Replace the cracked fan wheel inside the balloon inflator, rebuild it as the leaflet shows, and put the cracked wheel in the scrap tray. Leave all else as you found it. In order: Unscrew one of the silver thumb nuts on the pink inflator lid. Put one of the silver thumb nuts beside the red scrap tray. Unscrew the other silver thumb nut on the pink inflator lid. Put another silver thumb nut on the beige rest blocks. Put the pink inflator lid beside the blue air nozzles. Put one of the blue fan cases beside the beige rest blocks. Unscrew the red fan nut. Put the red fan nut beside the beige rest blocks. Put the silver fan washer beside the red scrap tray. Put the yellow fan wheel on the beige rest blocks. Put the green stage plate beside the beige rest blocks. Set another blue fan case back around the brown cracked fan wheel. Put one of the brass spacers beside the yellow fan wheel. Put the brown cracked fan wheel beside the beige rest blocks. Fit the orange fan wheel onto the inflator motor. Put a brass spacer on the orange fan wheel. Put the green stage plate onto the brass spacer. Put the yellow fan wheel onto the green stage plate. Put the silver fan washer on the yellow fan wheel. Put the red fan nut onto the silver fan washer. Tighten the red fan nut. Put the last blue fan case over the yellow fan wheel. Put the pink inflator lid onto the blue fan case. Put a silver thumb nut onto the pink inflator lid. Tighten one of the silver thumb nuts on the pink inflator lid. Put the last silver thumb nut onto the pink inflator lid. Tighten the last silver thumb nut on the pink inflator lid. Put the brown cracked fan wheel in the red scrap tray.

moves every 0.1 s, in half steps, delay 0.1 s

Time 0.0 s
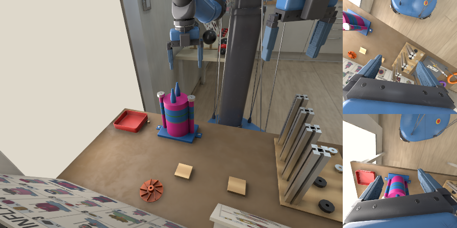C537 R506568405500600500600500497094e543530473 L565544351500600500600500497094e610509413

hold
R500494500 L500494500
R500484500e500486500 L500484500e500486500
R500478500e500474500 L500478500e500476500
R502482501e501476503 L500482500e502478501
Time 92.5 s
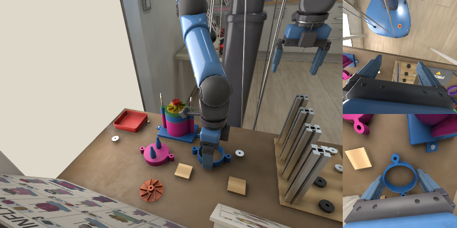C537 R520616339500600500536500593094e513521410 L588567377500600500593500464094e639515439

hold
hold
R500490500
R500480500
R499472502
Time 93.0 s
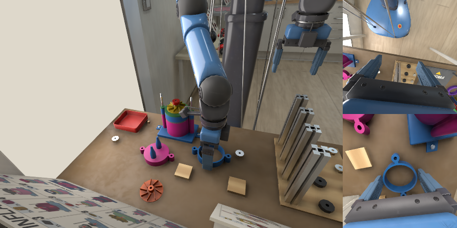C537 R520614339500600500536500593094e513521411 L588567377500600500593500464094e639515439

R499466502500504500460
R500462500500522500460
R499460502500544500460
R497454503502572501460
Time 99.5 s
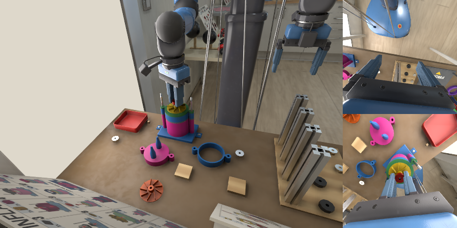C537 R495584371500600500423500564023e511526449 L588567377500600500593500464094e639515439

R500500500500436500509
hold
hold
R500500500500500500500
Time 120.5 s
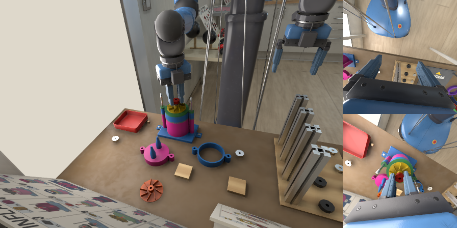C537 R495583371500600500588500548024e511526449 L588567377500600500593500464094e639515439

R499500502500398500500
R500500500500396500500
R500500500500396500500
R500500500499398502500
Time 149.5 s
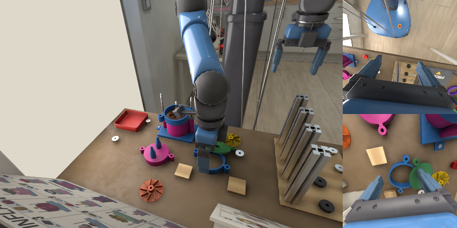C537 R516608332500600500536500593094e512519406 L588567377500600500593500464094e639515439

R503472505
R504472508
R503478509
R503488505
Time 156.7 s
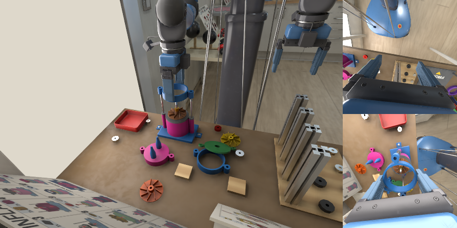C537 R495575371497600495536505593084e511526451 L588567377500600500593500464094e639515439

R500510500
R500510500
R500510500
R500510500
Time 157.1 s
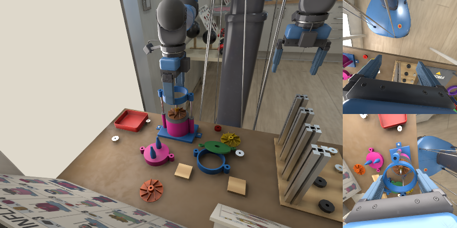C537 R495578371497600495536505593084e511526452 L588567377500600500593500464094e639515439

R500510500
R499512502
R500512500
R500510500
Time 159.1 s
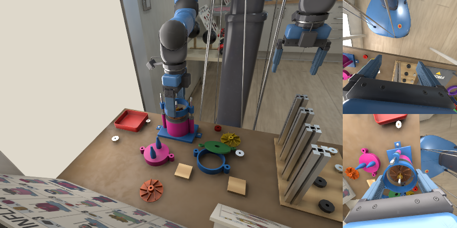C537 R495590371497600496536505593084e511526452 L588567377500600500593500464094e639515439

R500510500
R500512500
R500512500
R500510500
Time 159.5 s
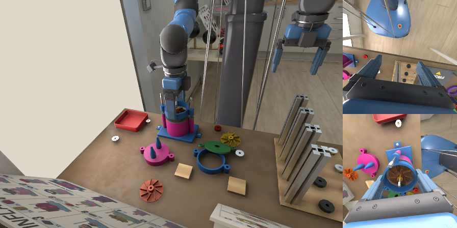C537 R495593371497600496536505593084e511526452 L588567377500600500593500464094e639515439

R500510500
R499510502500500500514
R500506500
hold
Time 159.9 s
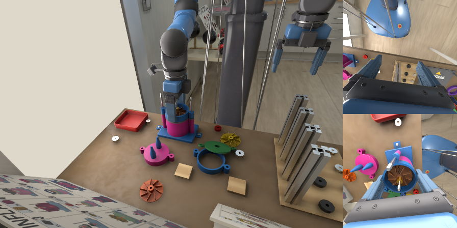C537 R495595371497600495536505593084e511526451 L588567377500600500593500464094e639515439

hold
hold
hold
hold
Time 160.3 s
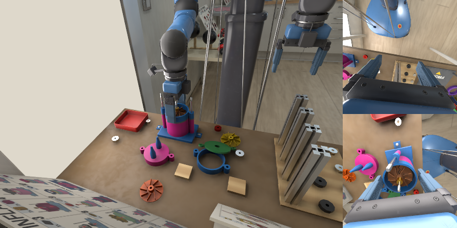C537 R495595371497600495536505593094e511526451 L588567377500600500593500464094e639515439

hold
R500490500
R500482500
R500472500
R499466502500500500460
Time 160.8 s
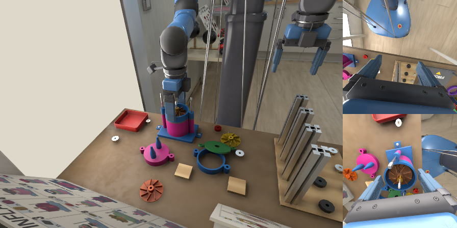C537 R495592371497600495536505593094e511526452 L588567377500600500593500464094e639515439

R500468500500500500460
R500474500503500499460
R500478500
R500478500503502499460
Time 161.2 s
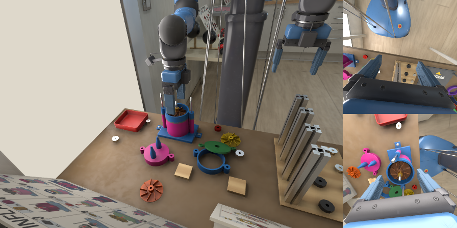C537 R495585371498600496536504593076e511526452 L588567377500600500593500464094e639515439

R500480500503502497460
R500482500503500497462
R500486500
R500490500503500499500
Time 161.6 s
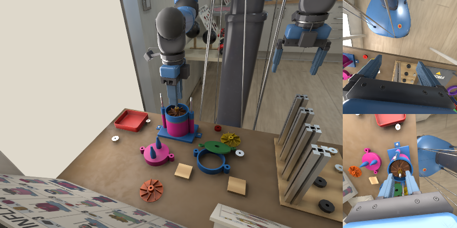C537 R495582371499600498536502593023e511526450 L588567377500600500593500464094e639515439

hold
R500506500503500499500
R500530500503500499500
R500550500
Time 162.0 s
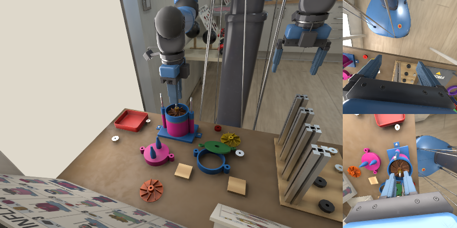C537 R495584371500600500536500593023e511526449 L588567377500600500593500464094e639515439

R500546500
R500530500
R500514500
hold
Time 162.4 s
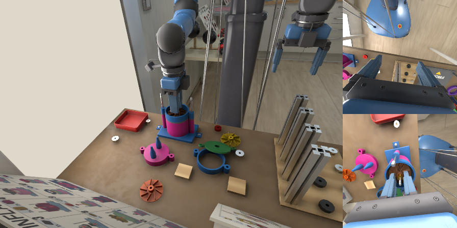C537 R495591371500600500536500593023e511526449 L588567377500600500593500464094e639515439

hold
R500500500500500500487
hold
hold
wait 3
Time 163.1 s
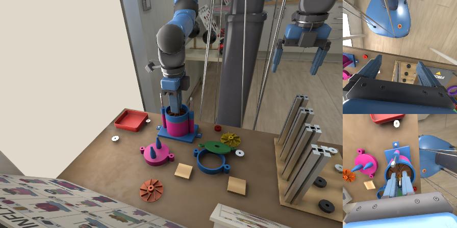C537 R495591371500600500536500593013e511526449 L588567377500600500593500464094e639515439

hold
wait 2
R500482500
R500464500
R501446503
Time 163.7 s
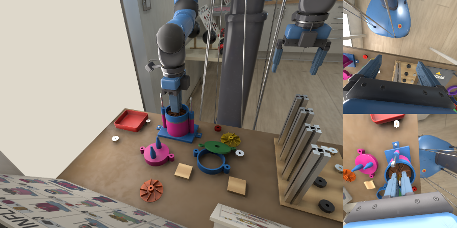C537 R495589371500600500536500593013e511526449 L588567377500600500593500464094e639515439

R502432501
R512432496
R527442488
R551466479
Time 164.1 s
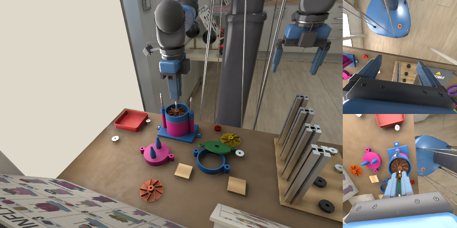C537 R497575370500600500536500593013e510527448 L588567377500600500593500464094e639515439

R573494471
R585518467
R588532464
R585542465
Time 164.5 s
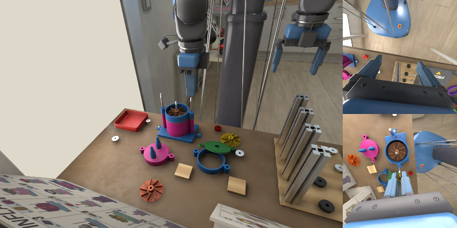C537 R513575364499600500536500593013e509527442 L588567377500600500593500464094e639515438

R583548466
R580554468
R578558469
R575562470
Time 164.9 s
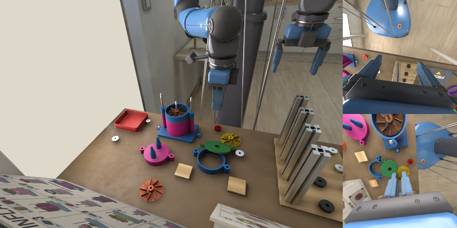C537 R531586357499600501536500593013e512526433 L588567377500600500593500464094e639515438

R575564470
R573568471
R566570473
R551570479
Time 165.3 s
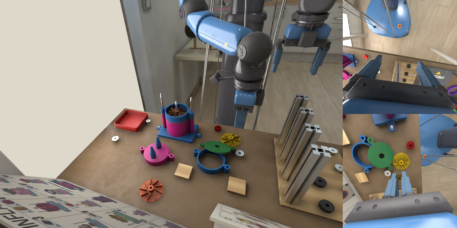C537 R547600351499600501536500593013e519524421 L588567377500600500593500464094e639515439

R534566486
R517554493
R505540497
R500526500
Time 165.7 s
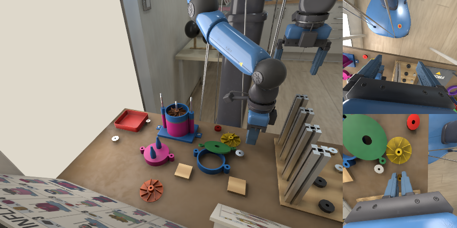C537 R554613348500600500536500593013e523521413 L588567377500600500593500464094e639515439

R499516502500500500515
R500506500500500500510
R500502500
hold
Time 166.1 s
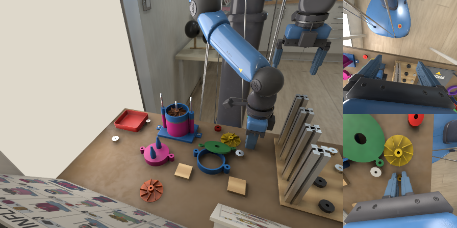C537 R554616348500600500536500593017e524520412 L588567377500600500593500464094e639515439

hold
hold
hold
hold
R500482500
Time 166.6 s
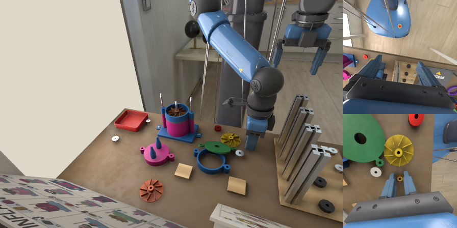C537 R554616348500600500536500593023e524520412 L588567377500600500593500464094e639515439

R497460501500500500505
R482442509
R463434515
R439436524
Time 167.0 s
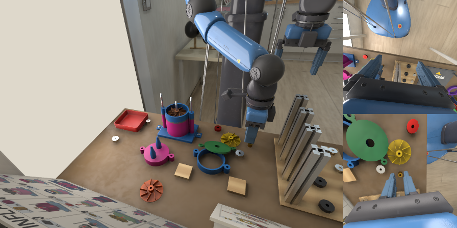C537 R550605349500600500536500593026e519523420 L588567377500600500593500464094e639515439

R422444533
R412454536500500500497
R408462537
R405468538
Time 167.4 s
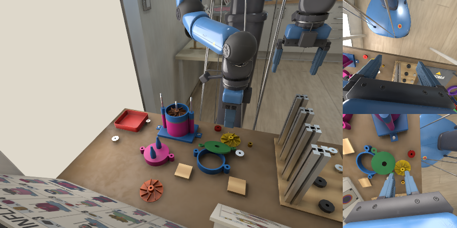C537 R532594357501600499536500593028e512526434 L588567377500600500593500464094e639515439

R405472538
R403476539
R403480539
R408484537
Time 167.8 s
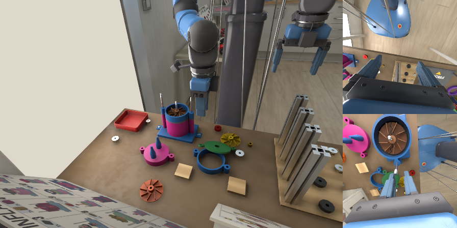C537 R511588365501600500536500593025e509527445 L588567377500600500593500464094e639515439

R415488533
R432496526
R454504518
R476518509
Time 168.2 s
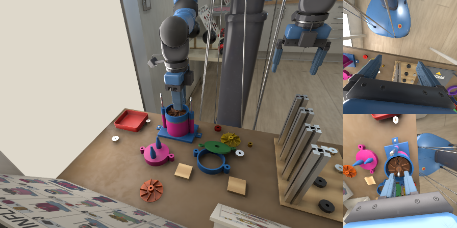C537 R496587370501600500536500593025e511526449 L588567377500600500593500464094e639515439

R492528504
R497524501
R500514500
R500508500
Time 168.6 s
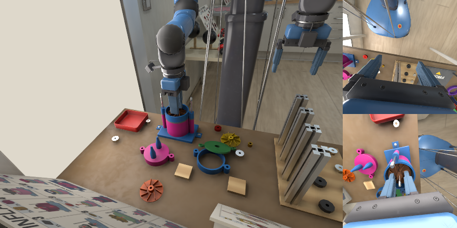C537 R495592371500600500536500593025e511526449 L588567377500600500593500464094e639515439

R500504500
hold
R500500500500500500487
hold
hold
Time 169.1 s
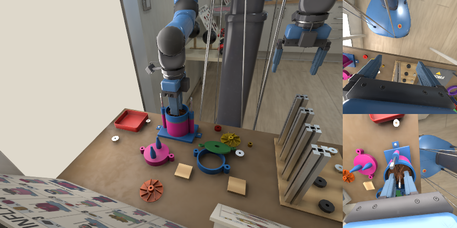C537 R495593371500600500536500593023e511526449 L588567377500600500593500464094e639515439

hold
hold
hold
R500488500
R500476500
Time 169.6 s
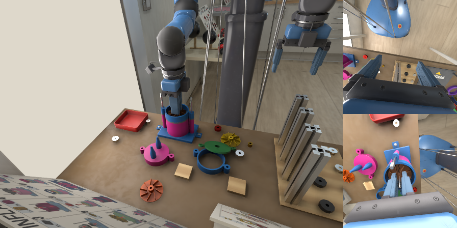C537 R495592371500600500536500593015e511526449 L588567377500600500593500464094e639515439

R500462500
R500450500
R500442500
R498438499
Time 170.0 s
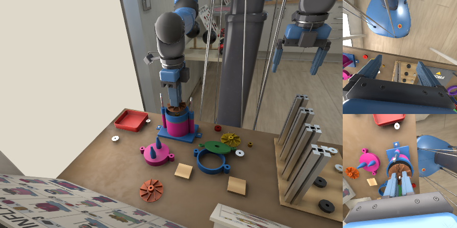C537 R495581371500600500536500593015e511526449 L588567377500600500593500464094e639515439

R485438495
R468444489
R441464482
R417490477
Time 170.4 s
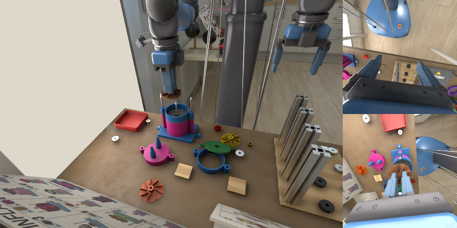C537 R488570369500600499536500593015e510527444 L588567377500600500593500464094e639515439

R408514473
R410532472
R414548473
R421558478
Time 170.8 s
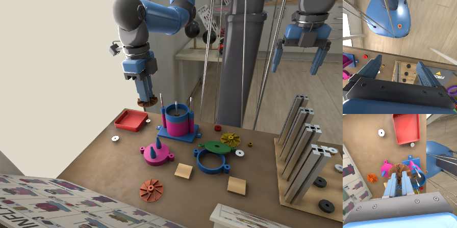C537 R468576362501600500536500593015e504526433 L588567377500600500593500464094e639515439

R430570481
R441578482
R450588485
R461592489
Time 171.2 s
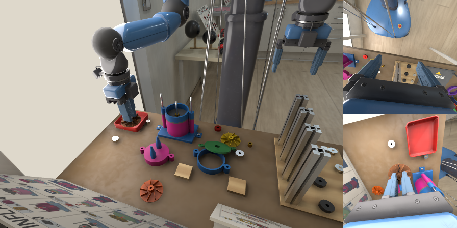C537 R455593358501600500536499593015e498524424 L588567377500600500593500464094e639515439

R477588492
R491580497
R498562499
R500542500
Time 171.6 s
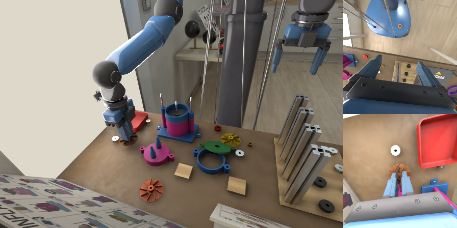C537 R451610357501600500536499593015e493522419 L588567377500600500593500464094e639515439

R500526500
R500516500499500502510
R500508500
hold
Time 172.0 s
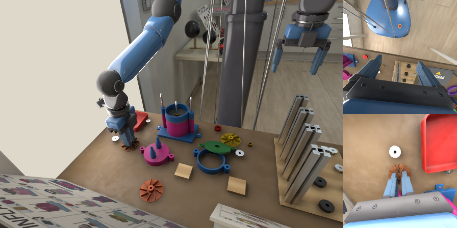C537 R451614357500600500536500593015e492521417 L588567377500600500593500464094e639515439

hold
hold
hold
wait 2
R502484501
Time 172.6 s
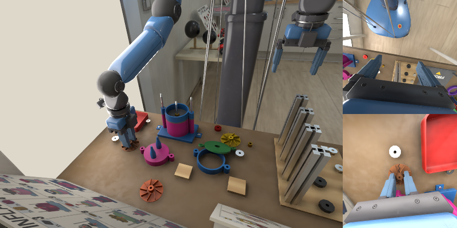C537 R451614357500600500536500593025e492521417 L588567377500600500593500464094e639515439

R503468499
R508454482
R518446464
R530446441
